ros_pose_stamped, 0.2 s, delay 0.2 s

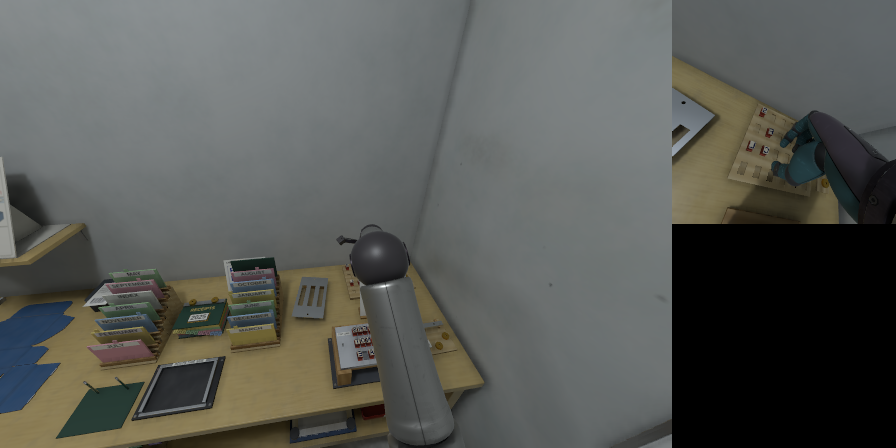R 711 -4 137, -12 4 -99, 99 -11 -12, 13, tips 15 27 125, 15 67 125, 6 43 74, -10 40 66, -21 39 60. Base. Camera 32 148 785, 84 -6 -54, -7 -100 0
pose: {position: {x: 0.7110, y: -0.0037, z: 0.1374}, orientation: {x: -0.745, y: -0.665, z: 0.031, w: 0.053}}
gripper: {position: 0.0132}
thumb: {thumb_x: 0.0150, thumb_y: 0.0268, thumb_z: 0.1247}
index: {index_x: 0.0151, index_y: 0.0666, index_z: 0.1253}
middle: {middle_x: 0.0064, middle_y: 0.0434, middle_z: 0.0739}
ring: {ring_x: -0.0100, ring_y: 0.0401, ring_z: 0.0659}
little: {little_x: -0.0215, little_y: 0.0388, little_z: 0.0596}
base: {forward: 0.0000, left: 0.0000, turn_left: 0.000}

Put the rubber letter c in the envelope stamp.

pose: {position: {x: 0.7334, y: -0.0102, z: 0.0550}, orientation: {x: -0.676, y: -0.735, z: 0.016, w: 0.062}}
gripper: {position: 0.0129}
thumb: {thumb_x: 0.0151, thumb_y: 0.0266, thumb_z: 0.1248}
index: {index_x: 0.0150, index_y: 0.0664, index_z: 0.1253}
middle: {middle_x: 0.0063, middle_y: 0.0427, middle_z: 0.0733}
ring: {ring_x: -0.0100, ring_y: 0.0401, ring_z: 0.0660}
little: {little_x: -0.0213, little_y: 0.0388, little_z: 0.0597}
base: {forward: -0.0002, left: 0.0000, turn_left: 0.000}
